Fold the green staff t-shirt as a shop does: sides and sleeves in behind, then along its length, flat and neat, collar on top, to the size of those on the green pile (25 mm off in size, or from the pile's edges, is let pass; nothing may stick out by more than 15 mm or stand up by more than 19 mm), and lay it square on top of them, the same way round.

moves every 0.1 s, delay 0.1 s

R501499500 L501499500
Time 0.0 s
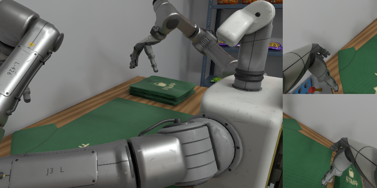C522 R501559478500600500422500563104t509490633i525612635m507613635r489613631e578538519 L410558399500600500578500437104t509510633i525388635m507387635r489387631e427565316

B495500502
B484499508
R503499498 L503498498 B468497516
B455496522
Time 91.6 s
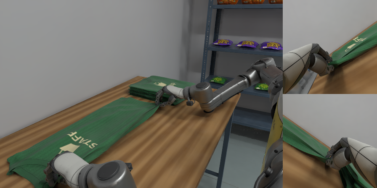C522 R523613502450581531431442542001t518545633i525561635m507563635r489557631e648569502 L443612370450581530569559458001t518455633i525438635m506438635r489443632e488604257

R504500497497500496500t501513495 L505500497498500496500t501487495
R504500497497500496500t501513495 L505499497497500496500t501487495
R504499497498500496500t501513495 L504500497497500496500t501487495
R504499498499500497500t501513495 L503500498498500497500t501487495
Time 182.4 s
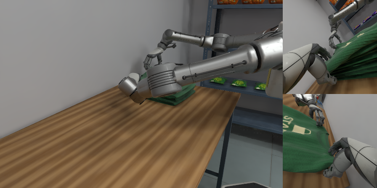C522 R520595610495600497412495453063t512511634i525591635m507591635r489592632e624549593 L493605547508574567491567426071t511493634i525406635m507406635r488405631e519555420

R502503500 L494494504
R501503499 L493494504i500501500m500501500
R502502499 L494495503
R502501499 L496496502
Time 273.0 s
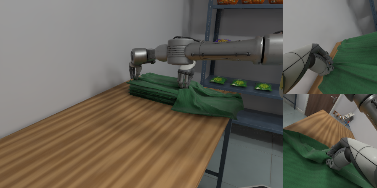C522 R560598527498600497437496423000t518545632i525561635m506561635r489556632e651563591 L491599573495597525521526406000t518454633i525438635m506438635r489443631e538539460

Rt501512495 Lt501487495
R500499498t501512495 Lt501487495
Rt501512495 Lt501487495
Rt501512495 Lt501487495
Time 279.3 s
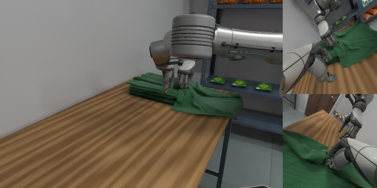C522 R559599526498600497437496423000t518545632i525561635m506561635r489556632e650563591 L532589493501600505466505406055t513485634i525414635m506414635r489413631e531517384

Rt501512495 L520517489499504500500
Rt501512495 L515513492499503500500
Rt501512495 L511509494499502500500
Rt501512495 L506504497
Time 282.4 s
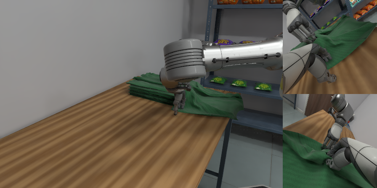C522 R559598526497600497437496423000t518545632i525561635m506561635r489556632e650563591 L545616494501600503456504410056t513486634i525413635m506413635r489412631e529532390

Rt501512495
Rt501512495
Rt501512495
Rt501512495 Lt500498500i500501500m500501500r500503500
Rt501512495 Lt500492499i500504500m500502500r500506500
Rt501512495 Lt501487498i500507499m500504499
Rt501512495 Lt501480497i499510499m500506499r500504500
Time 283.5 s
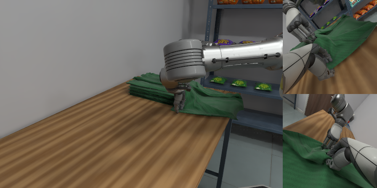C522 R559599526498600497437496423000t518545632i525561635m506561635r489556632e650563591 L545617494501600503455504411032t515469632i524423635m506419634r489419631e529533390

Rt501512495 Lt498509501
Rt501512495 Lt499506500i500502500m500502500r500502500
Rt501512495 Lt499506500i500504500r500502500
Rt501512495 Lt500502500i500501500m500501500
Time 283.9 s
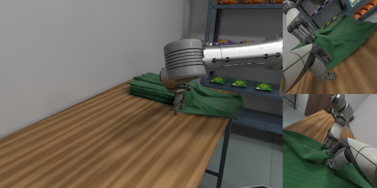C522 R559599526497600497437496423000t518545632i525561635m506561635r489556632e650563591 L545616494501600503455503411046t514478634i525415636m506417635r489417631e528533390

Rt501512495 Lt500500501i500503500m500503500r500502500
Rt501512495 Lt500499500m500501500r500504500
Rt501512495 Lt500493499i499506499m500502500r500505500
Rt501512495 Lt501489498i499508499m500503499r500505500
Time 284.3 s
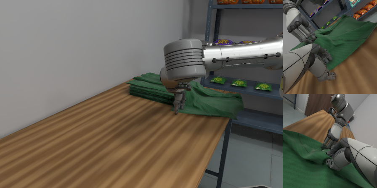C522 R559599526497600497437496423000t518545632i525561635m506561635r489556632e650563591 L545616494501600503455503411043t514478634i525418636m506419635r489420631e528532390

Rt501512495 Lt501484497i499509498m500505499
Rt501512495 Lt501485497i500509499m500506499r500503500
Rt501512495 Lt500490498i500507499m500505500r500503500
Rt501512495 Lt498510503i501496502m500499502r500499500
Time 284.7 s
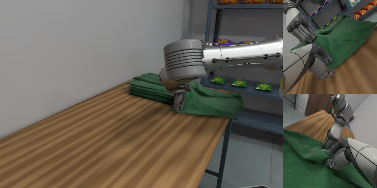C522 R559599526498600497437496423000t518545632i525561635m506561635r489556632e650563591 L545617494501600503455504411021t517463631i524428634m506424634r489425631e529533390

Rt501512496 Lt498510503i501496501m500498501r500499500
Rt501512496 Lt499502501i500500501m500500501r500503500
Rt501512495 Lt499504501i500499500m500501500r500501500
Rt501512495 Lt500502501r500501500
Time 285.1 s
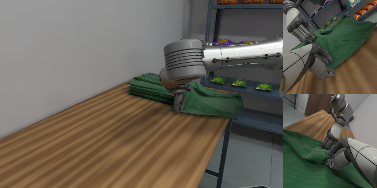C522 R559598526497600497437496423000t518545632i525561635m506561635r489556632e650563591 L545616494501600503455504411025t516468633i525428635m506425635r489426631e529533390

Rt501512495 L500500499t499503501i500499500r500501500
Rt501512495 Lt500498500i500502500r500505500
Rt501512495 Lt500491498i500506499m500502499
Rt501512495 Lt501485496i499510498m500504499
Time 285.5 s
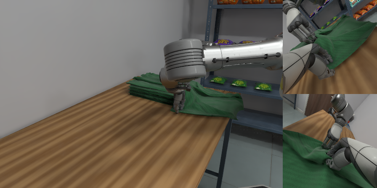C522 R559599526498600497437496423000t518545632i525561635m506561635r489556632e650563591 L545616494501600503455504411024t516467634i525428635m506426635r489430632e529532390

Rt501512495 Lt501486496m500505499
Rt501512495 Lt500494498r500502500
Rt501512495 Lt499496499i500503499m500503500r500503500
Rt501512495 Lt499497499i500503499
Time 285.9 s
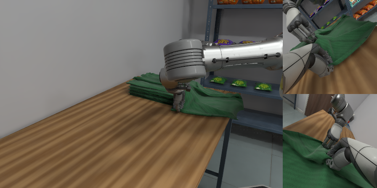C522 R559599526498600497437496423000t518545632i525561635m506561635r489556632e650563591 L545617494502600503455504411004t518454630i524437633m506431634r489433632e529533390

Rt501512495 Lt499496499i500504499m500502500r500502500
Rt501512495 Lt499495499m500503500r500502500
Rt501512495 Lt499495499i499505499
Rt501512496 L501499499t499495498i499506499r500502500
Rt501512496 Lt499494498m500503500r500502500
Rt501512495 L501499500t500493497i500507498m500503499
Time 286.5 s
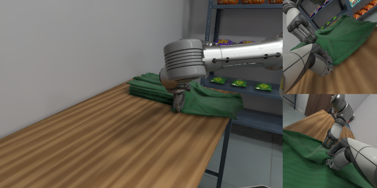C522 R559599526498600497437496423000t518545632i525561635m506561635r489556632e650563591 L545617494501600503455504411001t518453631i524437634m506435634r489436631e529532390

Rt501512495 Lt500493497r500502500
Rt501512495 Lt500492497i499507498
Rt501512495 Lt500492498
Rt501512495 Lt500492498m500502500
Rt501512495 Lt500492497i499508498r500501500
Rt501512495 L501499500t500492496i499509497m500503499
Rt501512495 Lt500491496m500503499r500502500
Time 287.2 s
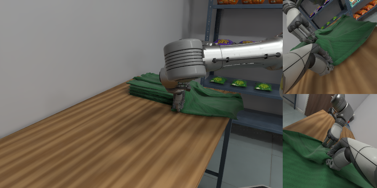C522 R559599526498600497437496423000t518545632i525561635m506561635r489556632e650563591 L545616494502600503455504411000t518453631i524438635m506437634r489440632e529532390

Rt501512495 Lt500491496i499509497
Rt501512495 Lt500490497
Rt501512495 Lt500490497
Rt501512495 Lt500490496
Rt501512495 Lt500490496i499510497m500503500r500501500
Rt501512496 L501500502t500490496
Rt501512496 Lt500490496
Rt501512495 Lt500489496i498510496m500503499r500501500
Rt501512495 Lt501489496
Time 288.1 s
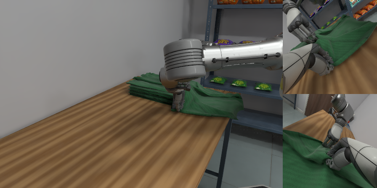C522 R559599526498600497437496423000t518545632i525561635m506561635r489556632e650563591 L545616494502600503455504411000t518453632i525439635m506439634r489442631e528532390

Rt501512495 Lt501488496
Rt501512495 Lt501488495
Rt501512495 Lt501489495i499511496
Rt501512495 Lt501489495
Rt501512495 Lt501489495
Rt501512495 Lt501488496
Rt501512495 Lt501489496
Rt501512495 Lt501489496
Rt501511496 Lt501488495r500501500
Rt500511496i499491497 Lt501488495
R501499501t500510496i499492497 Lt501488495
R502499501t500505498i499495498m500498499r500502500 Lt501489495
R502499502t499496501i499501500m500502500r500507500 Lt501489495
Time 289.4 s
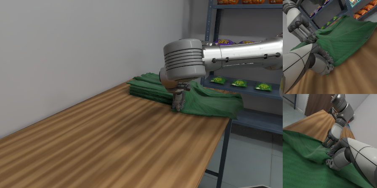C522 R559599526498600497437496423000t518545632i525561635m506561635r489556632e650563591 L545616494501600503455504411000t518452632i526438635m506439634r489444632e528532390

R503499502t498491502i500504501m500504501r500509500 Lt501489495
R503499503 Lt501488495
R503500503t499492501i500506500m500505500r500506500 Lt501488495
R503500504t500497501i500502500m500502500r500502500 Lt501488495
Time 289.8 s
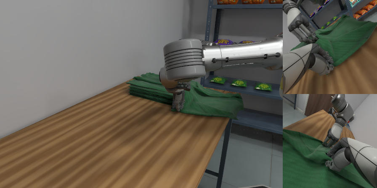C522 R560598527497600497437496423010t516538634i525564636m506564635r489565632e651563591 L545616494502600503455504411000t518452632i526438635m506439634r489444631e528532390

R504499505t499496500i500504500m500504500r500504500 Lt501488495
R506499507t500499500i500502500m500502500r500501500 Lt501488495
R509499510t499496500i500505500m500505500r500504500 Lt501488495
R511499513t500499500i500501500m500501500r500501500 Lt501488495
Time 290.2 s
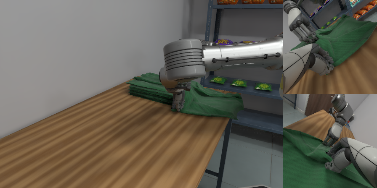C522 R561598529497600497437496423019t516533634i525568636m506568635r489569632e653562592 L545616494502600503455504411000t518452632i526438635m506439634r489444631e528532390

R511498514t499496500i500503500m500503500r500504500 Lt501488495
R510496514t500498500i500501500m500501500r500501500 Lt501488495
R508492512t499495500i500504500m500504500r500505500 Lt501488495
R506487511t500499500i500501500m500501500r500501500 Lt501488495
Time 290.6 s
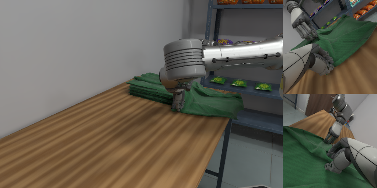C522 R565598535497600497437496423026t515530634i525572636m506572635r489572632e658561595 L545616494502600503455504411000t518452632i526438635m506439634r489444631e528532390

R504481510t499496500i500504500m500504500r500504500 Lt501488495
R502480509t499495500i500505500m500505500r500505500 Lt501488495
R501488504 Lt501488495
R501496501 Lt501488495
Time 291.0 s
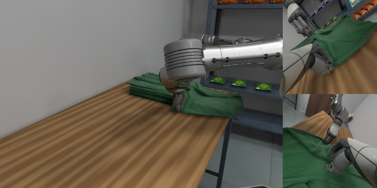C522 R567591539497600497437496423034t514526634i525576636m506576635r489577632e661557597 L545616494501600503455504411000t518452632i526438635m506439634r489444631e528532390

R501499500 Lt501488495
Lt501488495
R501498501i500501500m500501500 Lt501488495
R501496504 L501499499t501488495
R502493508t500499500 L501497499t501488495
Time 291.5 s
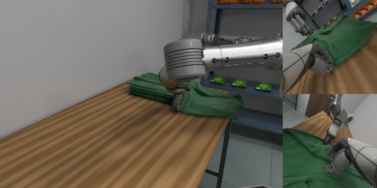C522 R567590540498600497437496423040t514523634i525579636m506579635r489579632e661556597 L545616494502600503455504411000t518452632i526438635m506439634r489444631e528532390

R503489513500499500500t500498500i500501500m500501500r500502500 L501494498t501488495
R504487517 L501491498t501488495
R504485521500499500500t500498500i500502500m500502500r500503500 L502489497t501488495
R505484524500499500500i500501500r500501500 L502488497t501488495
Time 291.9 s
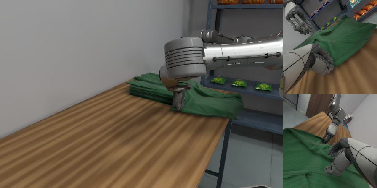C522 R568586546498600497438496422043t514521634i525580636m506580635r489581632e663553599 L545614493501600503455504411000t518452632i526438635m506439634r489444631e529531389

R505486525500499500500t500498500i500503500m500503500r500502499 L502487497t501488495
R506489525500499500500i500501500m500501500r500501500 L502487497t501488495
R506494525500499500500t500497500i500503500m500502500r500502500 L502486496t501488495e501490497
R506496525t500499500i500501500r500501500 L502485496t501488495e501489497
